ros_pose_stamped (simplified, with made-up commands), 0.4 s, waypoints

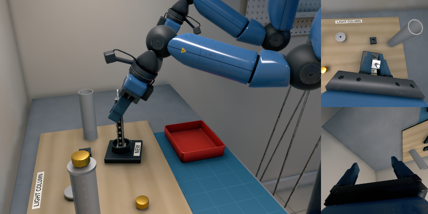R 473 -312 204, 47 -4 -88, 9 100 0, 94. L 611 33 134, 53 -6 -84, -10 -99 0, 19. Base. Camera 563 737 484, -9 -90 -43, -100 10 0
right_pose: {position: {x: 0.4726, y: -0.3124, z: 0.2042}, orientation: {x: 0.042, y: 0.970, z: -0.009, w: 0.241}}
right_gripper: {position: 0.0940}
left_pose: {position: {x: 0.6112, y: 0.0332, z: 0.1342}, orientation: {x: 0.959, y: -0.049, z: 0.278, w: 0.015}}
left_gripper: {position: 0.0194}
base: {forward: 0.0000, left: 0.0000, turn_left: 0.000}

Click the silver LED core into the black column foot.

right_pose: {position: {x: 0.4720, y: -0.3125, z: 0.2044}, orientation: {x: 0.042, y: 0.969, z: -0.009, w: 0.242}}
left_pose: {position: {x: 0.6114, y: 0.0330, z: 0.1349}, orientation: {x: 0.960, y: -0.044, z: 0.277, w: 0.011}}
left_gripper: {position: 0.0444}
base: {forward: -0.0005, left: -0.0001, turn_left: 0.000}
